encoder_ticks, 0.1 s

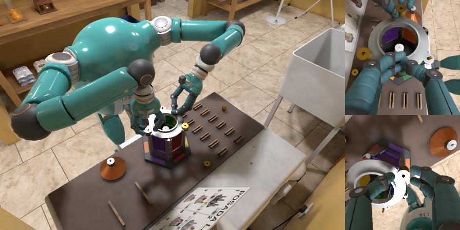R joints 110 60 -61 110 106 -102 -160, 432 -117 188, 0 0 -100, -54 -84 0, 26, tips 0 -23 145, 12 21 147, -12 21 146. L joints 98 67 -58 118 -68 58 -109, 424 10 185, 0 -67 -74, -100 1 0, 0, tips 0 2 144, 12 -2 146, -12 -3 145. Torso joints 428. Base. Camera 847 -362 777, -51 44 -74, 65 76 0
3305,2729,1359,3300,3252,890,229,26,0,-23,145,12,21,147,-12,21,146,3161,2810,1391,3392,1269,2709,809,0,0,2,144,12,-2,146,-12,-3,145,428,0,0,2048

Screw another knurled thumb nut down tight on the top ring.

3302,2728,1360,3300,3250,890,155,26,0,-23,145,12,20,147,-12,21,146,3158,2808,1386,3391,1267,2710,809,0,0,-7,139,12,6,142,-12,4,142,428,0,0,2048
